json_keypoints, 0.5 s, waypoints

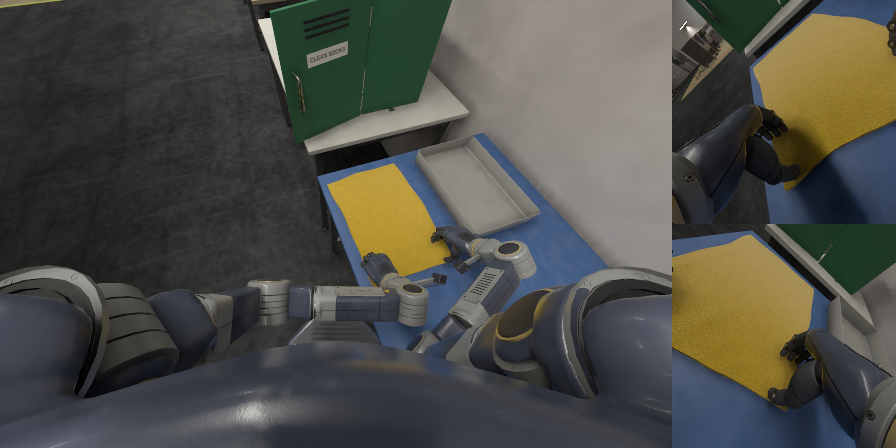R 370 -347 22, 2 4 -100, 94 33 3, 55, tips 15 12 124, 21 82 126, 4 82 125, -13 83 122, -28 85 110. L 290 -138 22, 5 -2 -100, -94 -34 -4, 56, tips 15 -11 124, 21 -82 125, 4 -83 126, -12 -83 121, -28 -85 109. Base. Head 0 62. Camera 96 -2 715, 47 0 -88, 0 -100 0
{"right": {"points": [368.0, -352.0, 142.1, 334.5, -359.3, 21.1, 405.6, -334.5, 23.4], "thumb": [15.0, 11.8, 124.2], "index": [21.1, 81.9, 125.6], "middle": [3.9, 82.3, 125.2], "ring": [-12.6, 83.1, 121.7], "little": [-27.6, 85.0, 109.6]}, "left": {"points": [284.4, -135.8, 141.9, 254.4, -151.2, 20.7, 325.9, -125.7, 23.6], "thumb": [14.9, -11.4, 124.3], "index": [21.0, -82.4, 125.3], "middle": [3.8, -82.5, 125.5], "ring": [-12.5, -83.1, 121.4], "little": [-27.7, -84.8, 109.4]}, "base": [0.0, 0.0, 0.000], "head": [0.001, 1.082]}

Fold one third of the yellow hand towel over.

{"right": {"points": [367.7, -351.6, 135.7, 334.2, -358.9, 14.7, 405.2, -334.1, 17.0], "thumb": [15.2, 11.5, 124.2], "index": [21.1, 81.7, 125.6], "middle": [3.8, 82.1, 125.2], "ring": [-12.6, 82.9, 121.2], "little": [-27.6, 84.9, 109.0]}, "left": {"points": [284.1, -135.4, 138.5, 254.1, -150.9, 17.3, 325.7, -125.2, 20.2], "thumb": [14.6, -10.8, 124.3], "ring": [-12.5, -82.9, 121.4]}, "head": [0.001, 1.080]}
